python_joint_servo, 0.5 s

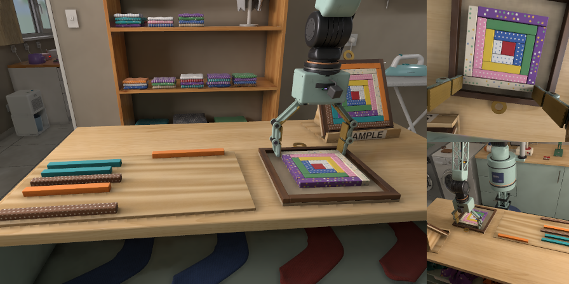R joints 0 52 103 0 25 2, 810 2 13, 0 0 -100, 3 100 0, 176. Torso joints 222. Base. Camera 105 340 371, 91 -7 -40, -8 -100 0
arm.servo_j([-0.002, 0.903, 1.795, 0.001, 0.443, 0.036])
arm.gripper.move(0.176)
torso.move(0.222)
base.move(0.000, 0.000, 0.000)

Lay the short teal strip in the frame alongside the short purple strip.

arm.servo_j([-0.005, 0.882, 1.797, 0.003, 0.463, 0.037])
